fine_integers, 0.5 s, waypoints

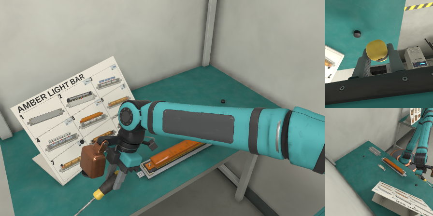R 470 246 97, -1 47 -88, -100 -2 0, 33. Camera 26 399 732, 62 -47 -63, -61 -79 -1
47042,24577,9721,-19705,19305,4989,3254

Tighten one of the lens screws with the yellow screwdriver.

49164,22619,18365,-24288,23162,-4095,2267
